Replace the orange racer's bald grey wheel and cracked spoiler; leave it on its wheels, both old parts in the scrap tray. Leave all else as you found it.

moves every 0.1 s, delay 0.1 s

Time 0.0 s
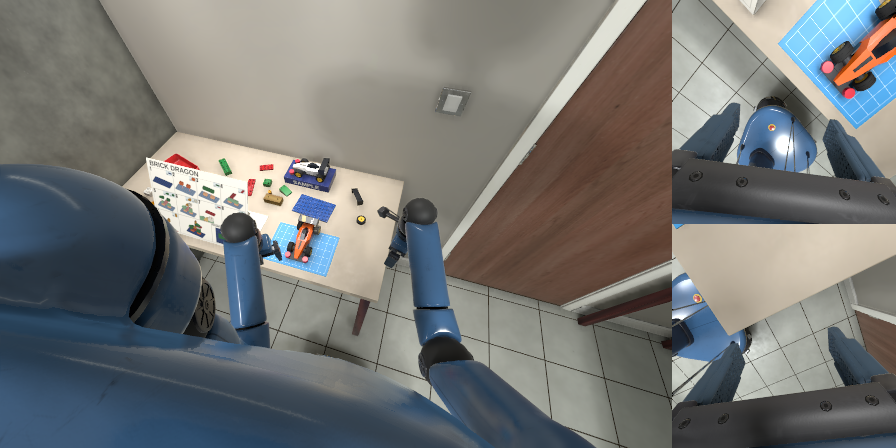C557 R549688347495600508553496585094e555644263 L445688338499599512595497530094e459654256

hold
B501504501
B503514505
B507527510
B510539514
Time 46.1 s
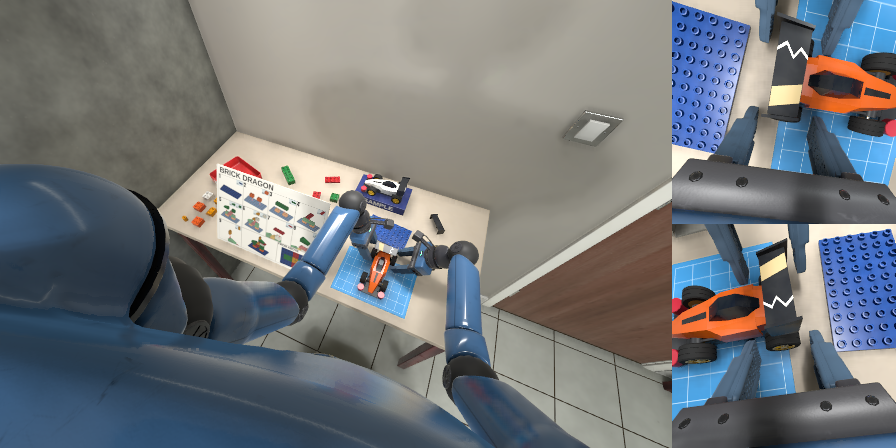C557 R552705346439575526540500592056e566647255 L531701355532594486460500409056e474648294

R506488497 L490469503502502500500
R507486497 L493475500509509499500
R507485497 L497482495517517498511
R507484496 L501487491521522498500
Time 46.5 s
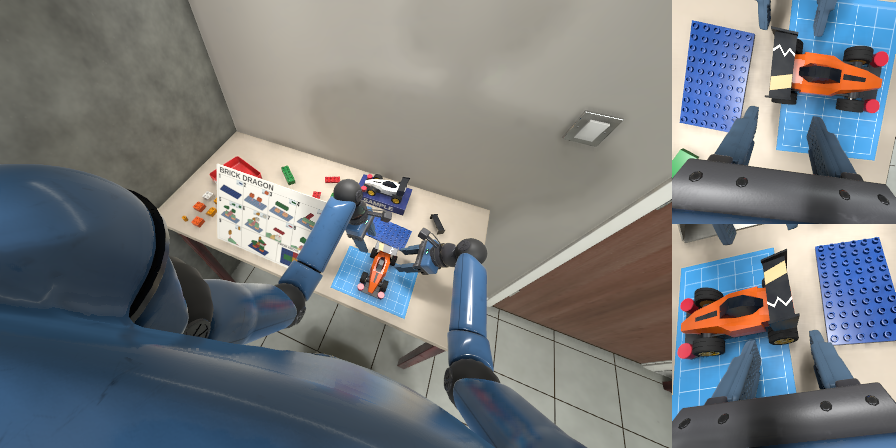C557 R555699345439575526540500591056e566647254 L528689356532594492451510413056e472649292

R506482497499501499485 L503490489523524500500
R505479501498503498500 L504493488524524502500
R503476505497503497500 L505496488524524503500
R501476510497503497500 L506498488524523504500
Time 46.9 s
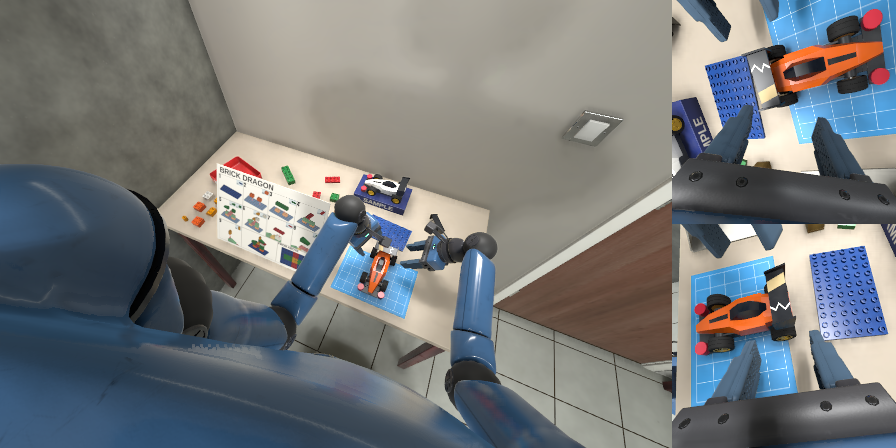C557 R557689346443577526543501590045e567647254 L529685351532593518421537450067e466653278

R500478514498503497500 L506500488524523506500
R497481517499501497500 L507503488523522508500
R492485517499499497500 L508505488523521509500
R485493512499498496500 L508506488524521511500
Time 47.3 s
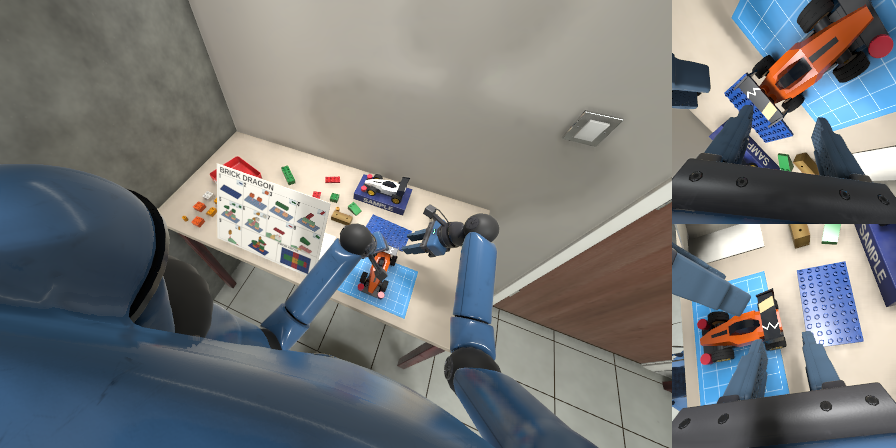C557 R557681351446580526545502589041e567645259 L532686346531587537408538489067e461654269

R479502506499497496500 L507508489524521513500
R478509498499497496500 L507511490523519514500
R480511493499497497500 L508512491521517514500
R485509493499498498500 L507510493517514511500
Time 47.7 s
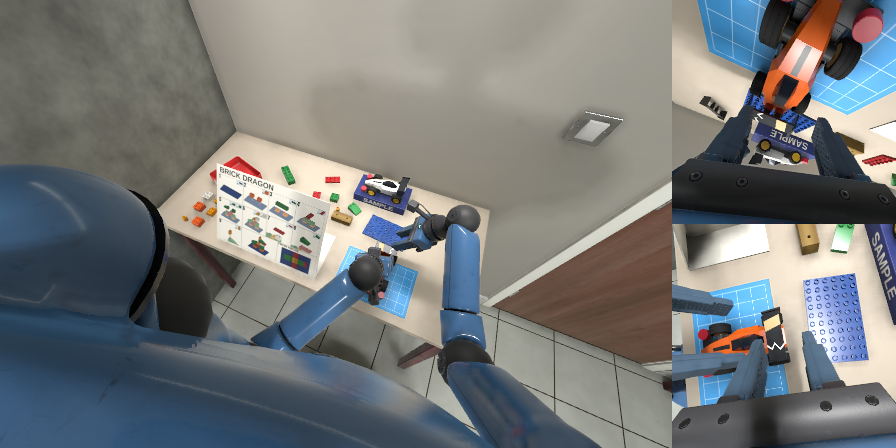C557 R548683353450584522542501591041e564644262 L536690341529576558405515528067e454654262

R491506496 L504507496512509508500
L502503498506504504500
R499501500 L501501499501501501500
hold
